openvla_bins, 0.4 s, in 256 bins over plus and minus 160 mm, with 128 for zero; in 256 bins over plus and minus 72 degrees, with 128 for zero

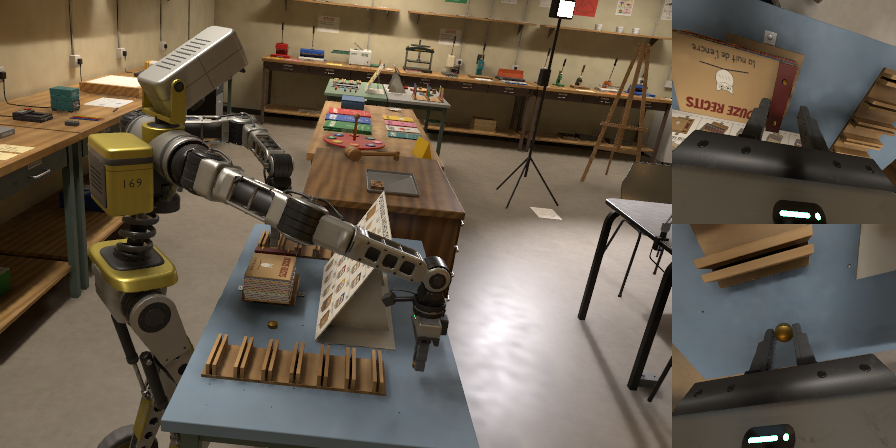R 181 298 1252, -10 93 34, 3 -34 94, 24. L -167 41 1581, -10 93 35, 2 -35 94, 40. Base. Camera 742, 10 -93 -35

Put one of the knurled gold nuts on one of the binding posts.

74 83 118 129 120 125 1 98 92 175 130 113 122 93 128 128 128
